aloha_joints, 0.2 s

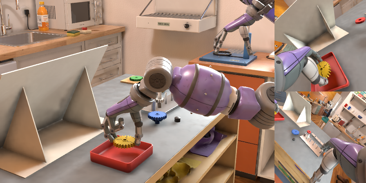R joints 156 17 -80 126 -87 99 -71, 353 38 215, 0 0 -100, 100 0 0, 96, tips 15 -12 123, 21 106 124, 4 106 125, -13 107 122. L joints 88 61 -24 60 69 -76 -21, 588 537 59, 0 1 -100, -100 9 0, 57, tips 16 -8 124, 24 -79 125, 6 -79 125, -10 -43 55. Torso joints 352. Base. Camera 255 1384 489, 31 -90 -31, -95 -32 -1
[1.533, 1.061, -0.411, 1.053, 1.206, -1.330, -0.361, 0.59, 0.016, -0.008, 0.124, 0.024, -0.079, 0.125, 0.006, -0.079, 0.125, -0.010, -0.043, 0.055, 2.716, 0.289, -1.389, 2.198, -1.516, 1.737, -1.232, 1.00, 0.015, -0.012, 0.123, 0.021, 0.106, 0.124, 0.004, 0.106, 0.125, -0.013, 0.107, 0.122, 0.352, 0.000, 0.000, 0.000]

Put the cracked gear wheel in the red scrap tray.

[1.530, 1.060, -0.410, 1.052, 1.207, -1.327, -0.362, 0.43, 0.016, -0.022, 0.124, 0.023, -0.072, 0.125, 0.006, -0.072, 0.124, -0.010, -0.042, 0.056, 2.716, 0.288, -1.389, 2.198, -1.515, 1.737, -1.232, 1.00, 0.015, -0.012, 0.123, 0.021, 0.106, 0.124, 0.004, 0.106, 0.125, -0.013, 0.107, 0.122, 0.352, 0.000, 0.000, 0.000]
